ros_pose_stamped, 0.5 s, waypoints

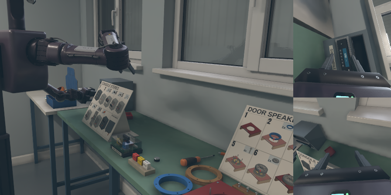R 556 -238 353, 78 8 -62, 10 -99 0, 80. L 700 220 124, 98 7 -17, 18 -34 92, 54. Base. Camera -536 -1191 498, 79 58 -20, 60 -80 2
right_pose: {position: {x: 0.5561, y: -0.2381, z: 0.3534}, orientation: {x: -0.899, y: -0.048, z: -0.434, w: 0.022}}
right_gripper: {position: 0.0804}
left_pose: {position: {x: 0.7003, y: 0.2198, z: 0.1236}, orientation: {x: 0.614, y: 0.457, z: 0.541, w: 0.349}}
left_gripper: {position: 0.0542}
base: {forward: 0.0000, left: 0.0000, turn_left: 0.000}

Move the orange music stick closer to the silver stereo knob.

right_pose: {position: {x: 0.5561, y: -0.2378, z: 0.3534}, orientation: {x: -0.899, y: -0.048, z: -0.434, w: 0.022}}
right_gripper: {position: 0.0801}
left_pose: {position: {x: 0.6341, y: 0.2133, z: 0.1395}, orientation: {x: 0.829, y: 0.203, z: 0.472, w: 0.219}}
left_gripper: {position: 0.0465}
base: {forward: 0.0001, left: 0.0000, turn_left: 0.000}
